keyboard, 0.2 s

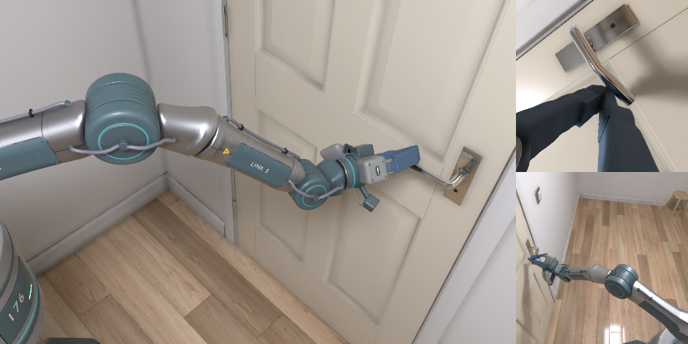R 323 748 734, 93 4 37, -31 65 69, 0. Camera 1782, 0 74 67, 100 0 0

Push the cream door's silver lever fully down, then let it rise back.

> a3 r22 s4 i6 e2 j2
